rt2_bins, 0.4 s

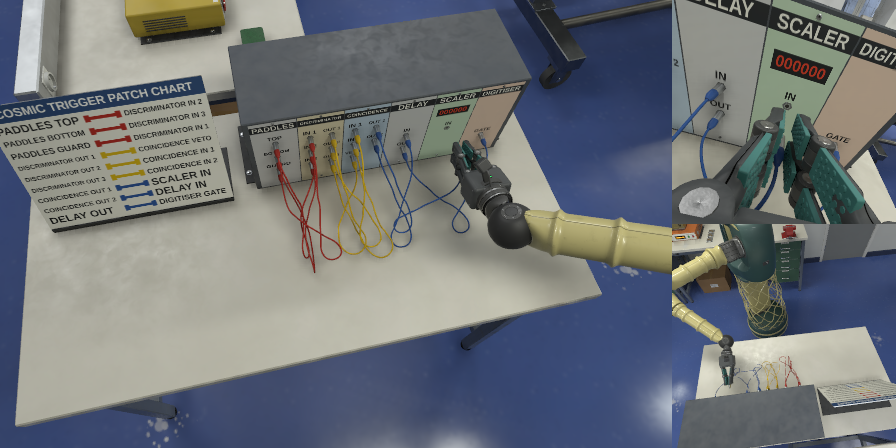R 824 -678 148, 82 -46 -34, -49 -87 0, 11. Camera 594 -68 989, 31 -31 -90, -67 -74 2

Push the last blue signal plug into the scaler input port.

0 153 112 127 128 128 128 255
